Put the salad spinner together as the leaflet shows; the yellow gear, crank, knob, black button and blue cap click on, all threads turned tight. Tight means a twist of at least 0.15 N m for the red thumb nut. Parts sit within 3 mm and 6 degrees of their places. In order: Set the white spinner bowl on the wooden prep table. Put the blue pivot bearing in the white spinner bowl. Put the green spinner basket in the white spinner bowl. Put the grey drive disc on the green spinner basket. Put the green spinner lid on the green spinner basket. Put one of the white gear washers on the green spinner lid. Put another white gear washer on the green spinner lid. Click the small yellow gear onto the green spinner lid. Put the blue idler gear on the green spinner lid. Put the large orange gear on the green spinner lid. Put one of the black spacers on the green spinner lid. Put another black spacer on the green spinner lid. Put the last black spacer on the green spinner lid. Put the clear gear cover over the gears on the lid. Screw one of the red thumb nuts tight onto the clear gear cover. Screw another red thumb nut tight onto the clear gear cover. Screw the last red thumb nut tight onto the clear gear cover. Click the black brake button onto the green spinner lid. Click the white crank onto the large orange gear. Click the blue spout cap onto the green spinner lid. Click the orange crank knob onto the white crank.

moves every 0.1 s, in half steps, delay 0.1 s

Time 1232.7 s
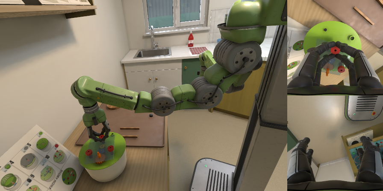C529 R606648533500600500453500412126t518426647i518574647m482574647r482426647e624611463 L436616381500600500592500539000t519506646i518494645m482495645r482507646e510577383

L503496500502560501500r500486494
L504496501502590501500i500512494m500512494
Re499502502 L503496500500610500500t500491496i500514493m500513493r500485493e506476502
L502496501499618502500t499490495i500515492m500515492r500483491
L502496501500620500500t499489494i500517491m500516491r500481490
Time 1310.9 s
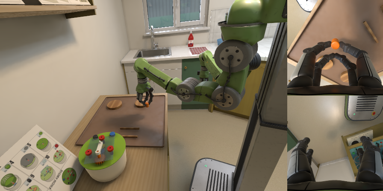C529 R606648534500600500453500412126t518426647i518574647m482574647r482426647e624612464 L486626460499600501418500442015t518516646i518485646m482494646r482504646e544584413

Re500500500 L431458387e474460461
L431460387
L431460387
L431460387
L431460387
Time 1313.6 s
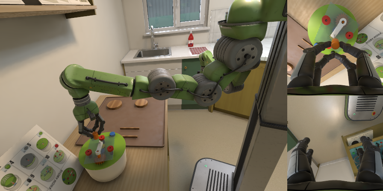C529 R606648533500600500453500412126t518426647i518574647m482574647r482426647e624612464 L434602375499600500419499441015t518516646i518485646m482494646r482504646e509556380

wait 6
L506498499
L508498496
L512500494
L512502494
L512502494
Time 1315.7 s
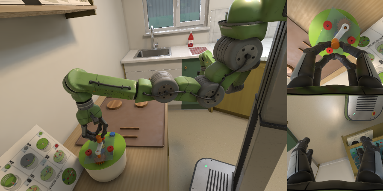C529 R606648533500600500453500412126t518426647i518574647m482574647r482426647e624612464 L437606373500600500419500442015t518516646i518485646m482494646r482504646e512559379

L503510500
L503510500
L503510500
L504510501
L503508500
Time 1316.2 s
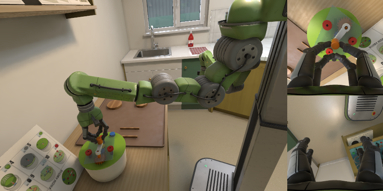C529 R606648533500600500453500412126t518426647i518574647m482574647r482426647e624612464 L437609373500600500419500441015t518515646i518484646m482494646r482504646e512561379

hold
L501498498
hold
hold
hold
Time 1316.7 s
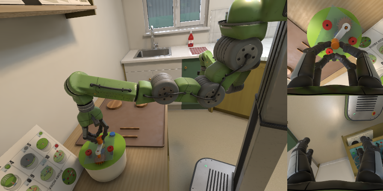C529 R606648533500600500453500412126t518426647i518574647m482574647r482426647e624612464 L436609373500600500419500441015t518515646i518484646m482494646r482504646e512561379

hold
hold
L504508498
L504516498
L504520498
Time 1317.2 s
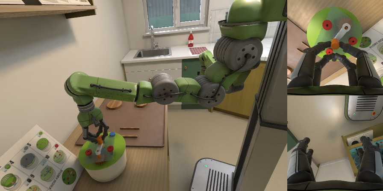C529 R606648533500600500453500412126t518426647i518574647m482574647r482426647e624612464 L437609373500600500419500441015t518515646i518484646m482494646r482504646e512561379

L502522497
L502524497
L504526495
hold
hold
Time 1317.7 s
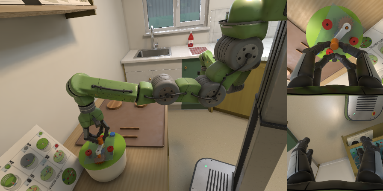C529 R607648534500600500453500412126t518426647i518574647m482574647r482426647e624612464 L437610373500600499419499442015t518514645i518483646m482494646r482504646e512563379

L502514494503500500500
L502506494
L502500494
L504494495
L504492495
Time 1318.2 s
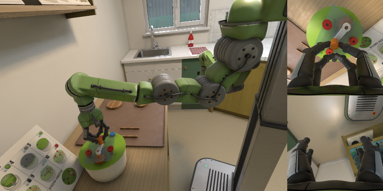C529 R606648534500600500453500412126t518426647i518574647m482574647r482426647e624612464 L437609373500600500419500442015t518514645i518483646m482494646r482504646e512562379

L504492495
L504492495
L504492495
hold
hold
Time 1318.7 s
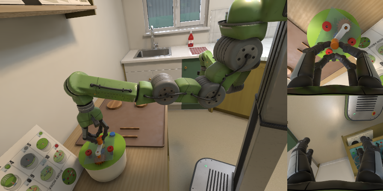C529 R606648533500600500453500412126t518426647i518574647m482574647r482426647e624612464 L437608372500600500419500441015t518514645i518483646m482494646r482504646e512561379

hold
Lt500490496i500516494m500514493r500486493
Lt500499500i500501500m500501500r500499500
Lt500501500i500499500m500499500r500501500
Lt500501500i500499500m500499500r500501500
Lt500502499i500499499m500499499r500501499
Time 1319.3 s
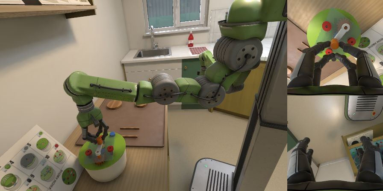C529 R606648533500600500453500412126t518426647i518574647m482574647r482426647e624612464 L437608372500600500419500441018t518516646i518481647m482493646r482506647e512561379

Lt500502499i500498499m500498499r500502499
Lt500509500i500492500m500488500r500512500
Lt500508501i500494501m500486501r500515501
Lt500504501i500497500r500513501
Lt500499500i500501500
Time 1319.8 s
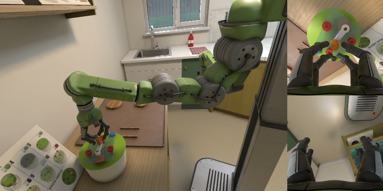C529 R606648533500600500453500412126t518426647i518574647m482574647r482426647e624612464 L437608372500600500419500442032t518524646i518476647m482483646r482515646e512561379

L503490500t500498500i500502500
L503476500m500499500
L503466512500502500500
L506466536500506500500
L508472567500512500500
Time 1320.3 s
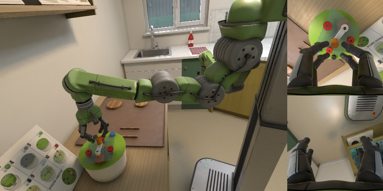C529 R606648533500600500453500412126t518426647i518574647m482574647r482426647e624612464 L437604372500600500419500442030t518523646i518477647m482478647r482522647e512559379

L510482596500520500500
L510488616500526500500
L512494624500528500500
L511496621500528500500
L510500616500526500500
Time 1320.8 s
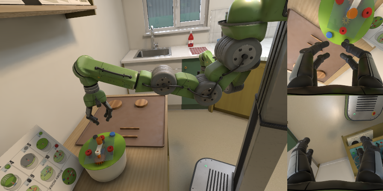C529 R606648533500600500453500412126t518426647i518574647m482574647r482426647e624612464 L438600397500600500410500457030t518523646i518477647m482477647r482522647e513557390

L509504600500524500500
L508506585500518500500
L508508565502512501500
L506510546
L504508525
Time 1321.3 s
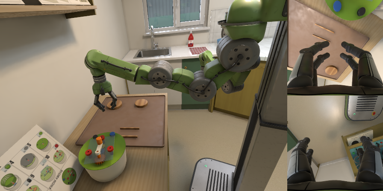C529 R606648533500600500453500412126t518426647i518574647m482574647r482426647e624612464 L440601422500600499403500475030t518523646i518477647m482477647r482522647e512557402

hold
hold
hold
L503498500
hold
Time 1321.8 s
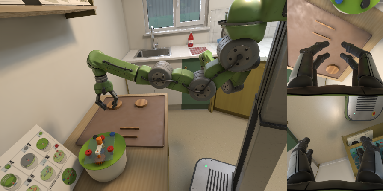C529 R606648533500600500453500412126t518426647i518574647m482574647r482426647e624612464 L440603425500600500403500475030t518523646i518477647m482477647r482522647e512558404

hold
hold
hold
hold
hold
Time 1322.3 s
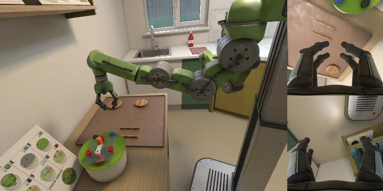C529 R606648533500600500453500412126t518426647i518574647m482574647r482426647e624612464 L440603425500600500403500475030t518523646i518477647m482477647r482522647e512558404

hold
hold
hold
hold
hold
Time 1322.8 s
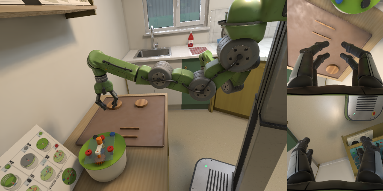C529 R606648533500600500453500412126t518426647i518574647m482574647r482426647e624612464 L440603425500600500403500475030t518523646i518477647m482477647r482522647e512558404

done
